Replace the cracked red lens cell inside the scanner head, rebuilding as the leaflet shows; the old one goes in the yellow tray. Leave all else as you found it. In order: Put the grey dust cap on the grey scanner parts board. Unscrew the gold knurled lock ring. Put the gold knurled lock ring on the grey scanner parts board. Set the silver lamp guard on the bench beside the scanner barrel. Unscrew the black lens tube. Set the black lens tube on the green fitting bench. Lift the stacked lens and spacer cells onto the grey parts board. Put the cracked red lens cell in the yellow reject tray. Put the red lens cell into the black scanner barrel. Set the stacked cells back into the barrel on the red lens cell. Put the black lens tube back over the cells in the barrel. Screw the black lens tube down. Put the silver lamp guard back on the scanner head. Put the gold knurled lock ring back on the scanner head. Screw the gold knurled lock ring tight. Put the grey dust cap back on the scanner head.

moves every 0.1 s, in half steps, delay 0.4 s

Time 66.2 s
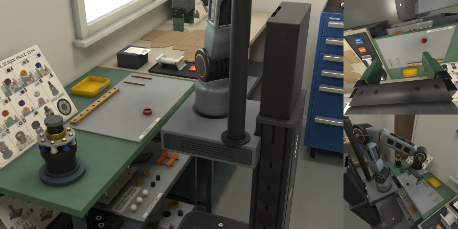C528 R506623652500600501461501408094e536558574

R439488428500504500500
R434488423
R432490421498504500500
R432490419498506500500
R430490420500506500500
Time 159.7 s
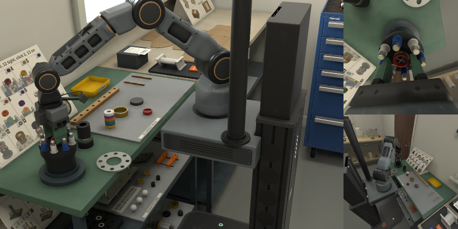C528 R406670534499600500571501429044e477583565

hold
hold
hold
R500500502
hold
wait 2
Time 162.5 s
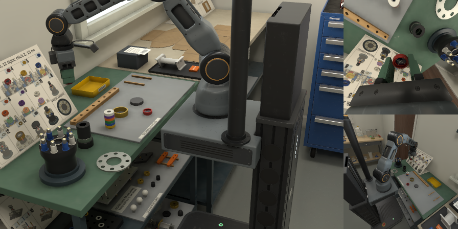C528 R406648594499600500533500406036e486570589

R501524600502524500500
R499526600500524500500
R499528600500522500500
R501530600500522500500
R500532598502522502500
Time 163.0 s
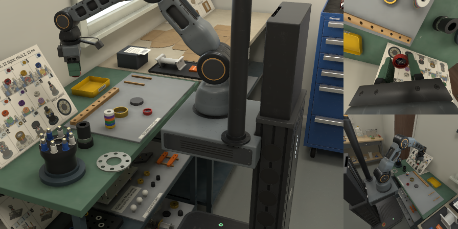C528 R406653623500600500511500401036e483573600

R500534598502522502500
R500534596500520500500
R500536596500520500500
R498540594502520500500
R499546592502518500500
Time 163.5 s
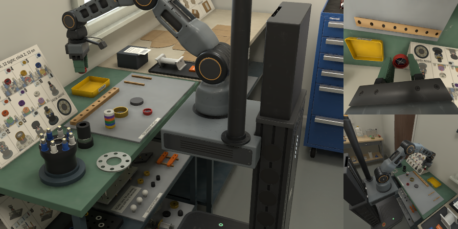C528 R406662650499600500490500401036e478582613

R499550590500518500500
R499556580500516500500
R498562565500514502500
R499564539502510502500
R499556515
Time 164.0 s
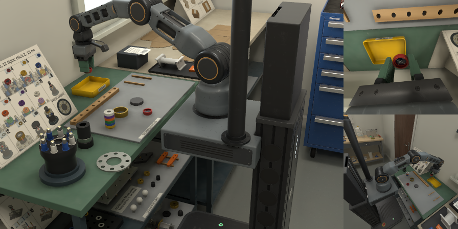C528 R406673676500600500471500404036e473599628

R498532502
R500510498500500500500
R500500498
hold
hold
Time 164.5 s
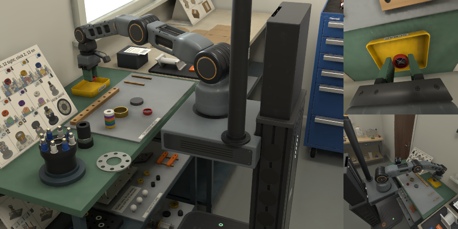C528 R406688688500600500462500407036e470620636

R496508499
R493516497
R495532497
R498544498
R498538500
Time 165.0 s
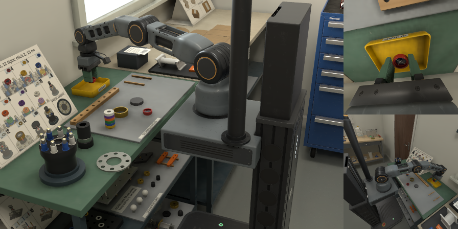C528 R405689688500600500462500407036e470621636

R500526500
hold
R502504500
hold
hold
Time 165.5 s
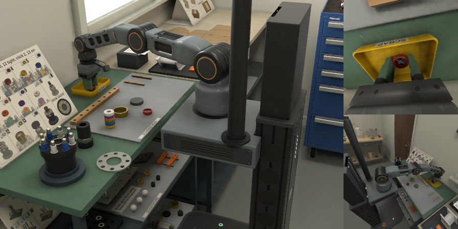C528 R404698688500600500462500407036e469628637

hold
R500502500500500500513
hold
hold
hold
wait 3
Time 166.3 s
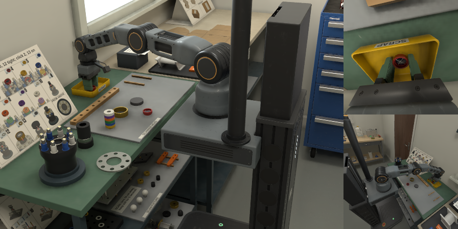C528 R404698688499600500462500407036e469628637

hold
R500472502
R502444500
R512432490
R526432475498498498500
R543438457
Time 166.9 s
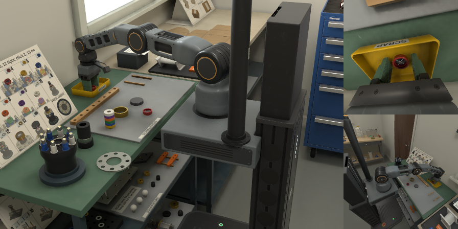C528 R404698688500600500462500407049e469628637

R560448444500496500500
R569460434
R572468431500496500500
R574478429500496498500
R574484429500496498500
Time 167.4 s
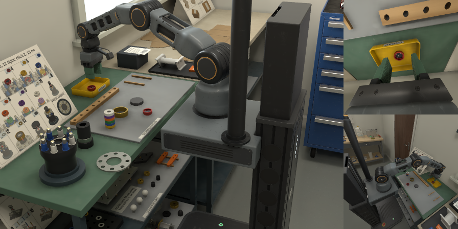C528 R412681681500600500464500407049e473606633

R574488429498496498500
R576494428498496498500
R576500428500496498500
R574502429500496500500
R574508429500496500500
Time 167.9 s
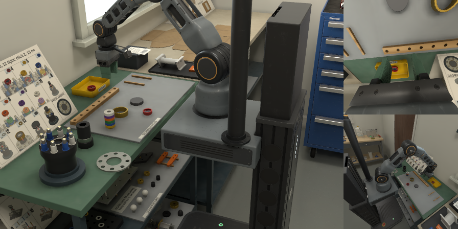C528 R432674662499600500467500405049e487578621

R574514429500496498500
R572524431498496498500
R569532434
R559546444500498500500
R545558457500496500500
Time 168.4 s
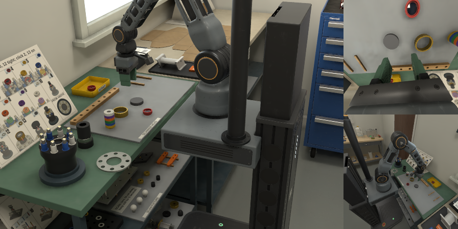C528 R453675643499600501471500404049e500565609

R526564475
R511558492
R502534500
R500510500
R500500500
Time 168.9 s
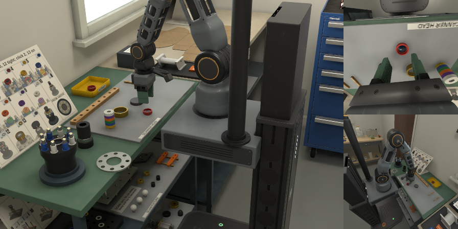C528 R468687628499600500474500403049e504563605

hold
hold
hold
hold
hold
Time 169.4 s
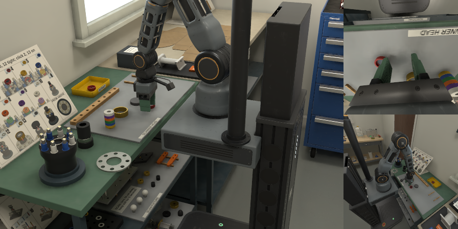C528 R469694627499600500474500403049e498566609

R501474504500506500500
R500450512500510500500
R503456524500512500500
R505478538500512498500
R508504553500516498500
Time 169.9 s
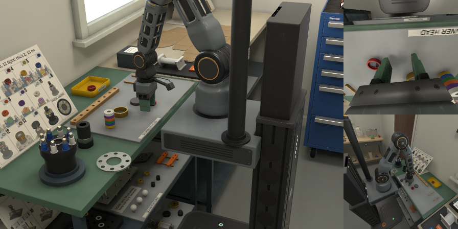C528 R469693627499600500473499404049e498566609

R510526563500518500500
R507538560500516500500
R505536548502512500500
R503522526502506500500
hold
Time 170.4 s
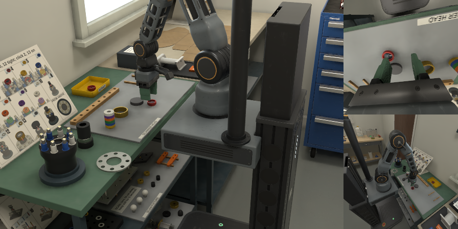C528 R470687638500600499461499408049e504564609

hold
R500500500
R500502500
R502512502
R504520501
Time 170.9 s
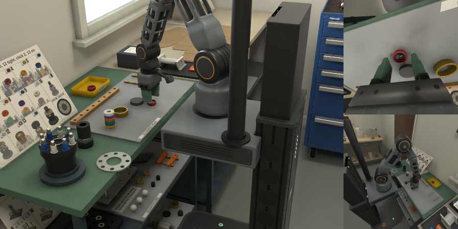C528 R471693646500600500454500411049e500569618

R502520502
R500516500
R500510500
hold
R500500500
R500500500500500500473
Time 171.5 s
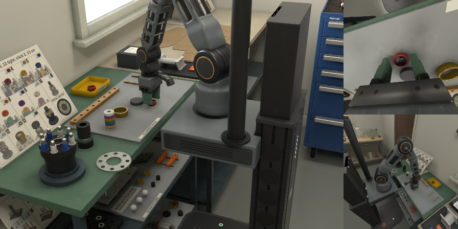C528 R472696646500600500454500411049e498570620

hold
hold
hold
hold
hold
hold
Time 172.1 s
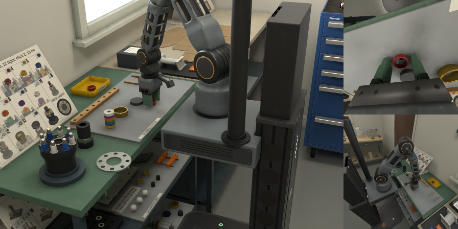C528 R472698646500600500454500411043e498571621

hold
R500466500
R498430498
R491412485500492500500
R483410473500484500500
R473416456500480500500
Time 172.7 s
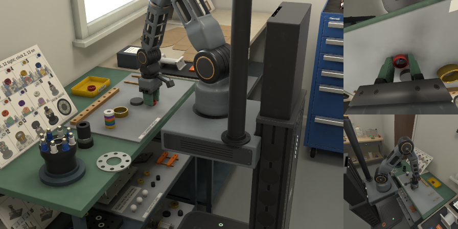C528 R472698646500600500454500411036e498571621

R466422439498478500500
R458432431498476500500
R455440425500474500500
R452446422500474500500
R452448420498474500500
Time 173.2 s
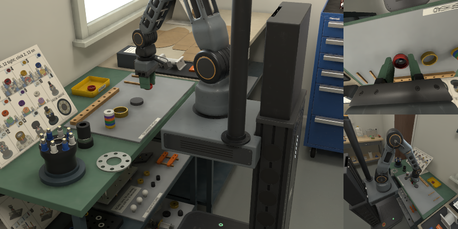C528 R468675640500600501463500407036e510561605

R450454418498472500500
R447458416498472500500
R447460412498472500500
R447464412498470500500
R447468412500470500500
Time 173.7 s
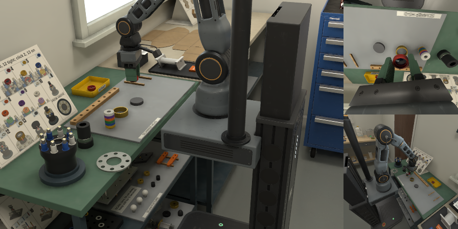C528 R457659620500600501486501401036e519557593

R446470411500470500500
R446474409498470500500
R446476409498470500500
R444480409498472500500
R444484409498472500500
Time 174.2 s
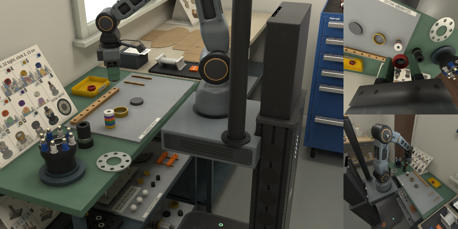C528 R443648596500600501514501401036e517557589

R444488407498472502500
R444492407500472502500
R445498407500474500500
R444506407498474500500
R444518409498476500500
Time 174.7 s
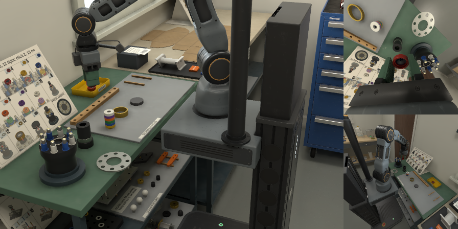C528 R428642571500600501540501408036e506560584

R449532414498478502500
R458552431498480502500
R470568451500482500500
R485574474500488500500
R494570491
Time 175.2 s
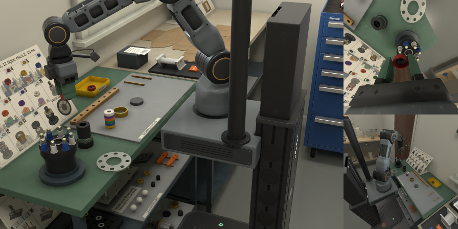C528 R413642546500600501561501421036e490569573

R500542498
R500514500
hold
hold
R498502498
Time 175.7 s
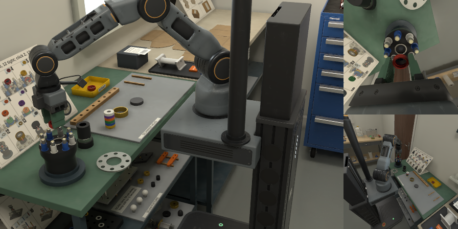C528 R407659534499600501571501429036e480579566

R496508499
R498520500
R498528500
R500532500
R500532500
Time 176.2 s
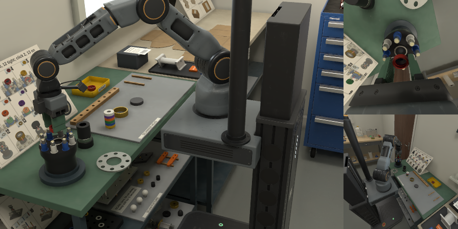C528 R407661534499600500571501429036e479580566

R500528500
R500524500
R500514500
hold
hold
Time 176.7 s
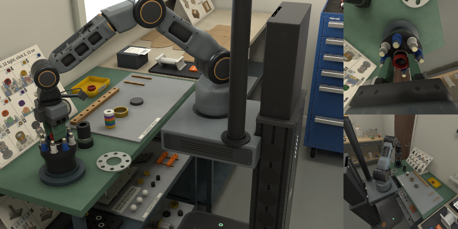C528 R406668534499600500571501429036e477583565

hold
R500500500500500500510
R500500500500500500508
hold
hold
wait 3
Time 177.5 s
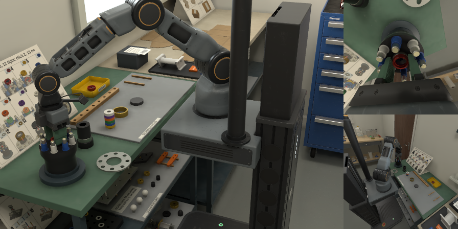C528 R406671534499600500571501429036e476584564

hold
R500470500
R501442504
R507434515
R514444530
R525458554
R533470575500502500505
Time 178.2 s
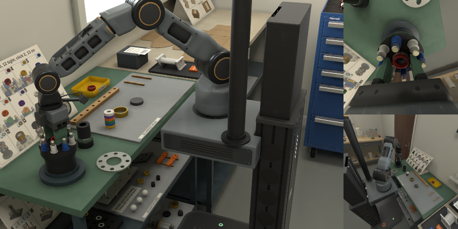C528 R406669534499600500571501429044e477583564

R537484587
R540494590
R540504592
R540510592500502498500
R540514590
